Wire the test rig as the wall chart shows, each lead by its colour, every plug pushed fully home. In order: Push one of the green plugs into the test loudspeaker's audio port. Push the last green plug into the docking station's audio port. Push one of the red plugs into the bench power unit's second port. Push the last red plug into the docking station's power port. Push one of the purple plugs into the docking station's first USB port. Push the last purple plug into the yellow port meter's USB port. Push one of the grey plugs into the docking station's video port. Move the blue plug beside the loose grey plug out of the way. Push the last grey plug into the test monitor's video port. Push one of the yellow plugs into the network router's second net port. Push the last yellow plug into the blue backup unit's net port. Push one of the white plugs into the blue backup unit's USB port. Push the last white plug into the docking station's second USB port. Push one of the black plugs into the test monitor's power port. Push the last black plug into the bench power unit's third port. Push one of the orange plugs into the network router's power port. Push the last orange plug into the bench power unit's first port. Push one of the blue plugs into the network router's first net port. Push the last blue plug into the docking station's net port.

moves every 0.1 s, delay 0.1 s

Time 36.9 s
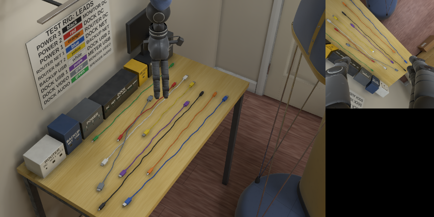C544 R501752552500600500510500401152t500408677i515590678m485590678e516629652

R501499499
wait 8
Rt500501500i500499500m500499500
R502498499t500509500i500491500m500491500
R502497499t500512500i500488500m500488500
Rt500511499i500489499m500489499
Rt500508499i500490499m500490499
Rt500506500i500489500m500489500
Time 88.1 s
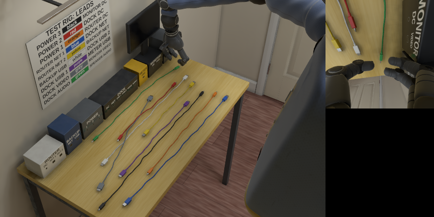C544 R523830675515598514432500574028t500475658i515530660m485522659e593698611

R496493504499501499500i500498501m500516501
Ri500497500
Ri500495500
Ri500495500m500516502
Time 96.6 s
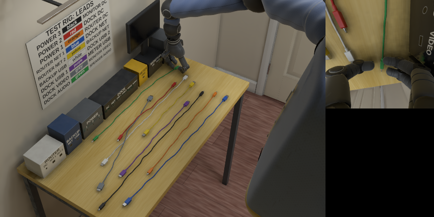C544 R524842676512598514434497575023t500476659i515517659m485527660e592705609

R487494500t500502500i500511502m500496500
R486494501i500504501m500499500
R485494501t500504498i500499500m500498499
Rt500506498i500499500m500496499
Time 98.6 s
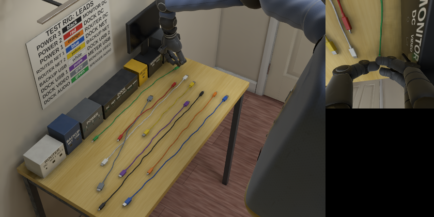C544 R521834676515598513433500574000t500488658i515499658m485510659e589701609

hold
R495495500i500507501
R495491500t500498500i500511502m500503501
R495486500t500491501i500516502m500509501
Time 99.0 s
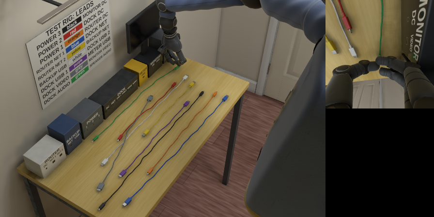C544 R521834676515598513432500574000t500488658i515500658m485509659e589701609

R496484500t500487500i500522502m500512500
R497485500t500489500i500518501
R496488501m500516502
R495491501i500507501m500519503
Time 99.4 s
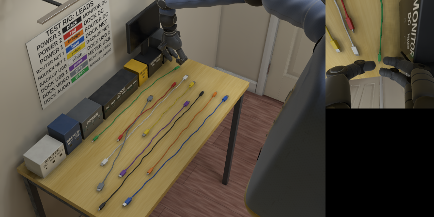C544 R521830676515598513433501574015t500477659i515519660m485510657e591699610

Rm500522504
Rm500523503
Rt500501500i500501500m500524503
R494492502m500524502
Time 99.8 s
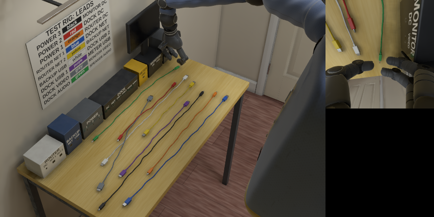C544 R522829676516598513433501574023t500475659i515525660m485514658e591699610

R500490498i500499500m500525502e491496498
R506489494m500524502e501493502
R510489493i500498500m500519501
R510491492m500510500
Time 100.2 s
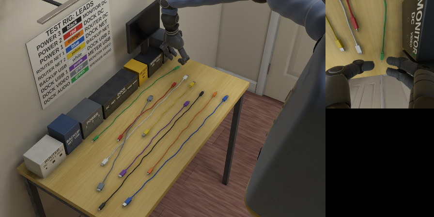C544 R524828675515598514433500574030t500476659i515525660m485531660e595696612

R507493494m500498500
Rm500486500
Rm500484500
R501498499m500488499
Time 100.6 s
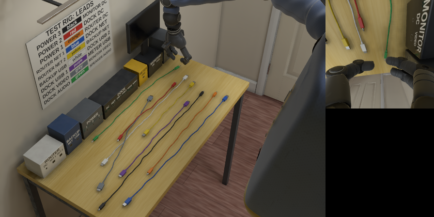C544 R526826673516598513432501574031t500476659i515523660m485536661e599695613

hold
hold
R499501498505498495500
R498504497510495490500m500499500
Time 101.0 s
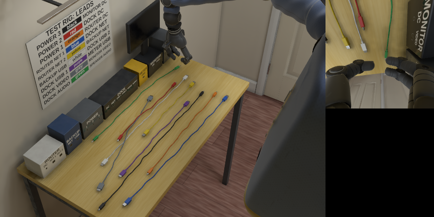C544 R526826673516598513432502574025t500476659i515523660m485524660e599695613

R496506496512493489500
R498507497513493489500
R499508498514493489500
R498508497514493489500
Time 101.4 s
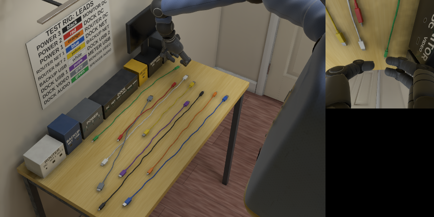C544 R526829673529591530426501568025t500476659i515523660m485523660e589697610

R498508497514493490500
R499508497514493490500
R500508497515493490500
R499508497514494491500e469520479
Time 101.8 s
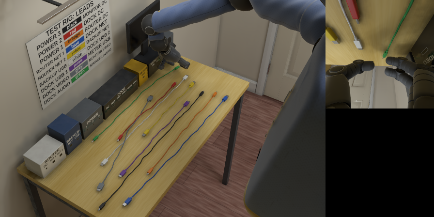C544 R525833673538578550420501560025t500476659i515523660m485523660e578703605

R499508497509496494500e477516483
R499507498e488512489
R501508499e494511492
R501507499e493511492
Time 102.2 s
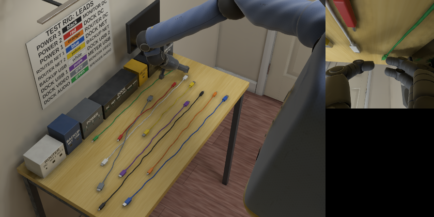C544 R524837673541567562416501555025t500476659i515523660m485523660e570708600

R501506497e494510493
R501503498e495507494
R502501499
R503501500
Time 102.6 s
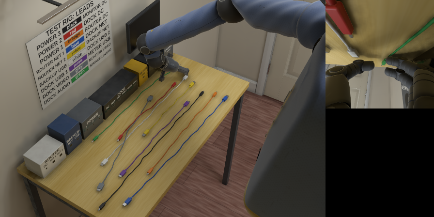C544 R525840673541567562416500555025t500476659i515523660m485523660e569710598

R507501502500500500500
R511501505
R515500508
R516500508i500500502
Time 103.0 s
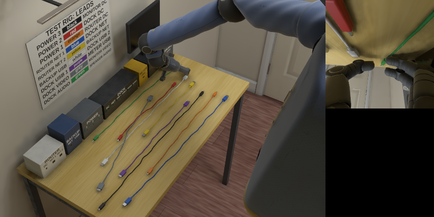C544 R526840674540567562416500555025t500476659i515523658m485523660e571709599

R517500509i500500503
R516500508i500501503
R516500509
R515500509i500502503
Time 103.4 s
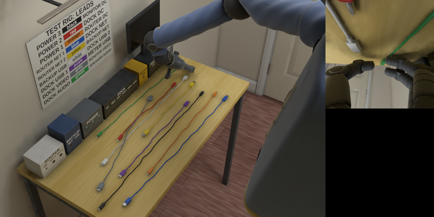C544 R532840678540567562416500555024t500476659i515522659m485523660e576708602

R512500506i500502504
R507500503
R505497501i500502504
R504494501
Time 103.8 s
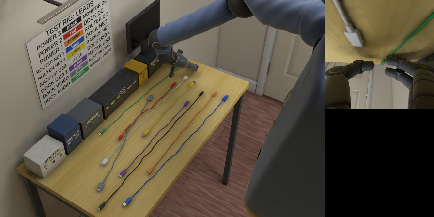C544 R536840681540568562416500555024t500476659i515522659m485523660e579708604

R503492501495503502500i500503502
R501489501490505506500
R501487501488506508500i500500499
R501487501487506509500i500499498
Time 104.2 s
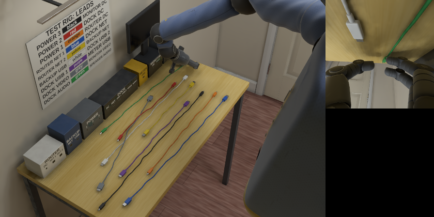C544 R537838682539573555418500558026t500476659i515525663m485523660e584705606

R499488502487506509500e509491506
R498488504488506509500
R496489505488506510500
R498491505488507510500
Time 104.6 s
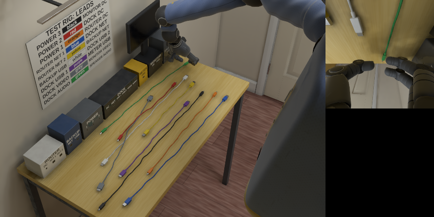C544 R536834682533587537424501565025t500476659i515524661m485523660e590699610

R499493505489507510500
R499494504489506510500
R500496503491504509500
R499497502494503507500
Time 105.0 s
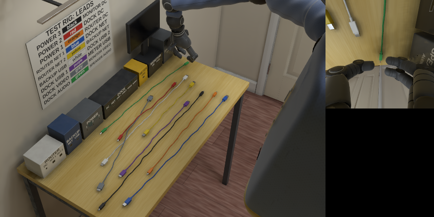C544 R534832685522596519431502572025t500476659i515524661m485523660e594698611

R499497500
hold
hold
hold
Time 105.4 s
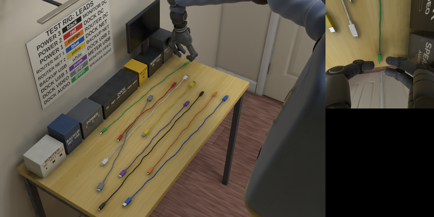C544 R534832685517598513432502574025t500476659i515524661m485523660e596699612

R502513499500499501500
R503527499501497501500
R503526498501498501500
R502516499
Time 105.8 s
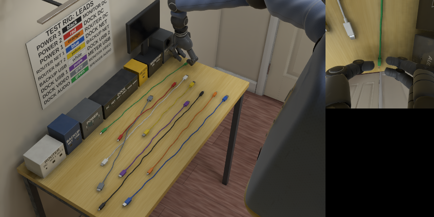C544 R534840686515598514431501572025t500476659i515524661m485523660e594702610

R501509498
R500505497
R501502497
hold
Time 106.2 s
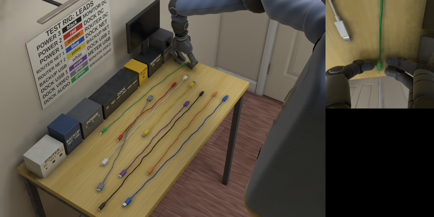C544 R535844686515598514431500572025t500476659i515523659m485523660e593706609

hold
R501498497
R501496497500499499500t500504500i500497502m500496500
Rt500505500i500496501m500495500
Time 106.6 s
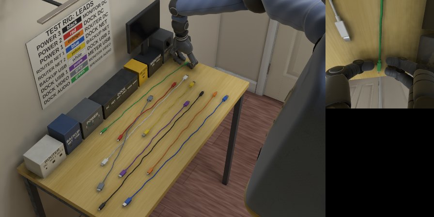C544 R535843686514598514431500572025t500476659i515523659m485523660e593706609

Ri500495500m500495500
R501497498t500503500i500495500m500495500
R501497498t500503500i500495500m500495500
Rt500503500i500495500m500495500
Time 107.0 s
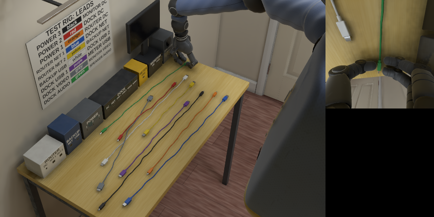C544 R535843686515598514430500572014t500481659i515517660m485517660e593706609

Rt500503500i500495500m500495500
Rt500504500i500495500m500495500
Rt500504500i500495500m500495500
Rt500504500i500495500m500495500
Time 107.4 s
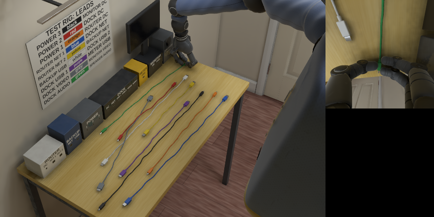C544 R535843686515598514430500572004t500485659i515511660m485511660e593706609

Rt500501499i500499499m500499499
Rt500504497i500497498m500496497
Rt500507496i500495497m500493496
Ri500494497
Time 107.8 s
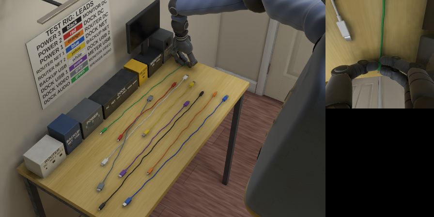C544 R535843686515598514430500572002t500486659i515509660m485511661e593706609

Rt500507496
R501495498
R501492498
R500488498
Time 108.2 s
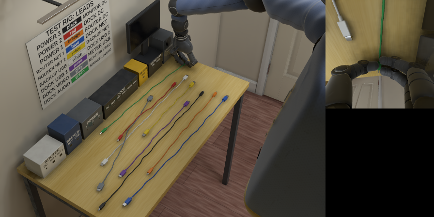C544 R535842686515598514430500572001t500486659i515508660m485511661e594705609

R500485498e496494500
R501484498e495493501
R501485498
R501490498
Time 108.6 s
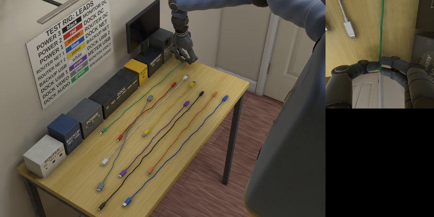C544 R534837686515598514430500572001t500486659i515508660m485511661e596701611

hold
hold
hold
hold
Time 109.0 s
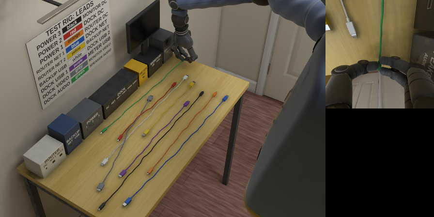C544 R535836686515598514430500572001t500486659i515508660m485511661e597700612

R502495497500492500500
R503491496500484500500
R504489497501482500500
R502489496500482501500
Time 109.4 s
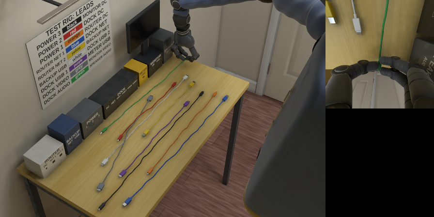C544 R535834685513598516420500560001t500486659i515508660m485511661e601698613

R503489496500482500500
R502488497500482500500
R500488498500482501500
R499488499500483501500
